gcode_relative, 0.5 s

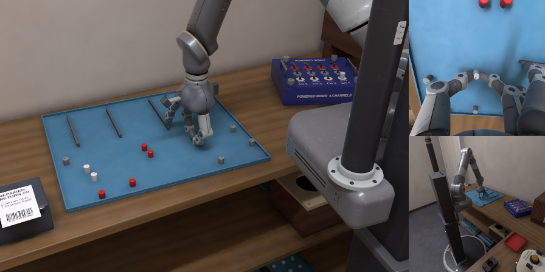R 479 260 832, 5 1 -100, 98 18 5, 10, tips 0 -19 175, 30 107 169, 0 15 177, -30 106 170. Base. Camera -567 599 1549, 79 -28 -55, -33 -94 0

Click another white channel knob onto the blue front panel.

G91 G1 X-8.1 Y-44.7 Z46.7 A0.0 B0.0 C0.0 S0.0
M100 (index) 0.0 -9.2 4.9
M100 (ring) 0.0 -8.5 4.4
